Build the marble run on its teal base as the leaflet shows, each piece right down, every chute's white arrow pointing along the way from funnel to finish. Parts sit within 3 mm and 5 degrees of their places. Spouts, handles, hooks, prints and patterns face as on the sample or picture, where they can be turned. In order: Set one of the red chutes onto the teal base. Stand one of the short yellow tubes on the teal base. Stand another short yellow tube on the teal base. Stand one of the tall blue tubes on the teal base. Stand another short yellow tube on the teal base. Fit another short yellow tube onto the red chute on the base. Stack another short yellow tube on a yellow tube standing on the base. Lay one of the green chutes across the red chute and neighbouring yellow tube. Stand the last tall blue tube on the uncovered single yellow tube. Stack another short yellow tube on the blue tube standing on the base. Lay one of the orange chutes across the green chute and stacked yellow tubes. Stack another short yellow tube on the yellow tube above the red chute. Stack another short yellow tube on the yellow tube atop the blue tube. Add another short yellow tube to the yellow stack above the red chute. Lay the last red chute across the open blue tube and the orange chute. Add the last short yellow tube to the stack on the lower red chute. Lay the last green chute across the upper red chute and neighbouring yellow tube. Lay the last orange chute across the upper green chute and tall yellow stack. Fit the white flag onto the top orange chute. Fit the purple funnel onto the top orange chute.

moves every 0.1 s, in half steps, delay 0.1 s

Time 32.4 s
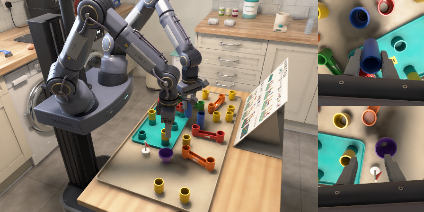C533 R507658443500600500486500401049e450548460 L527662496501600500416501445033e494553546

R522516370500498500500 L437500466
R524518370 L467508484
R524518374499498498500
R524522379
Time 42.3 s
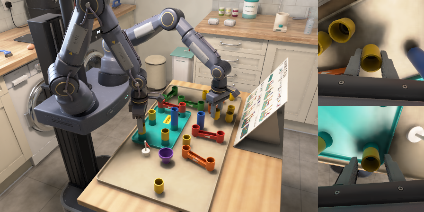C533 R478670474500600500489500401049e445542474 L563677503500600499421500439033e512577545

R516430430500502500500e448480466 L395438530
R526468393 L387442531503500501500
R532494368 L385446532
R530504367500502500500 L393452531
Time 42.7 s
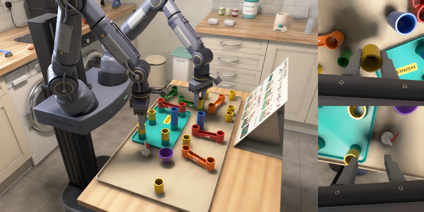C533 R482658458500600500488500401049e433537468 L542665508501600500421501439033e501558551

R530508367 L409468526
R531510369498502501500 L434490520
R533516370498502501500 L465502511
R533522370
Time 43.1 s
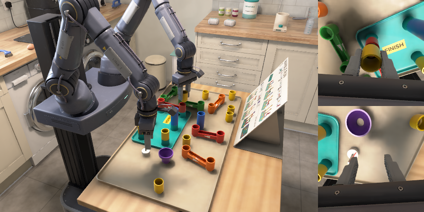C533 R488660430499600500487500401049e439543456 L525660513500600500421501439033e491547557

R529528376499502498500
R525534387
R517542423499502498500 L498498501
R509544459
